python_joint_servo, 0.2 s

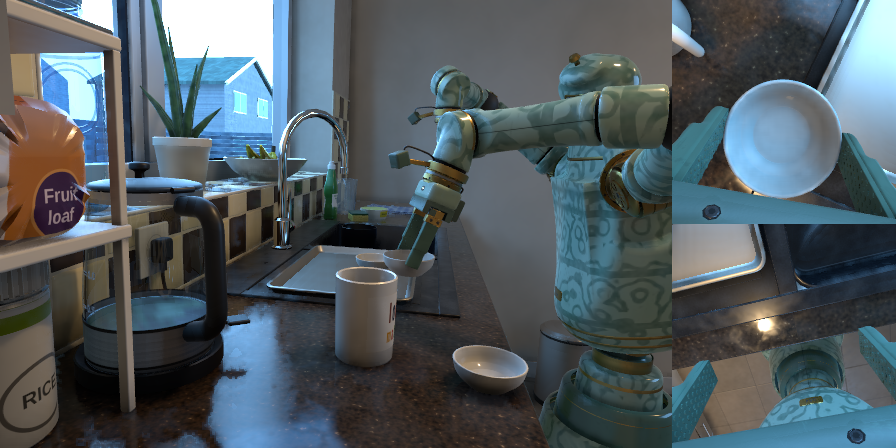R joints 138 10 -99 87 -90 110 -141, 447 3 218, 0 0 -100, 0 -100 0, 110. L joints -15 110 29 113 113 -82 72, 505 425 102, 36 10 -93, 22 -97 -2, 83. Torso joints 248. Camera 475 1166 267, 20 -97 -16, -98 -21 3
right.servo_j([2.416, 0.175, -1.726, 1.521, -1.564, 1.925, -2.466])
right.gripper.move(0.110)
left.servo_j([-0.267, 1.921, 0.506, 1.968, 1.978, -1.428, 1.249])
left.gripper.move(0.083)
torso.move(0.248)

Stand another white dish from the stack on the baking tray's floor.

left.servo_j([-0.413, 2.068, 0.591, 1.889, 2.004, -1.270, 1.111])
left.gripper.move(0.073)
